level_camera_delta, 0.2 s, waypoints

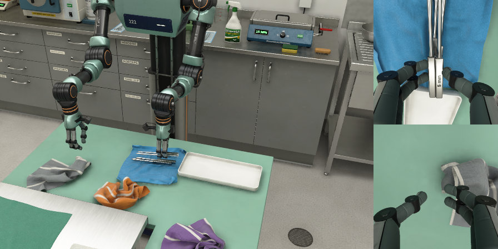R -423 947 1301, 12 99 -4, -32 0 -95, 27, tips 0 -23 145, 12 21 147, -12 21 146. L -81 975 1282, 0 100 0, 17 0 99, 19, tips 0 18 145, 12 -19 146, -12 -17 146. Base. Camera 1884, 1 55 84, 100 -1 0

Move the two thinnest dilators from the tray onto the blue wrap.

R500500500499500500501t500500500i500501500m500501501 L487511504500499500485t500478490i500518493m500518492 B500500500
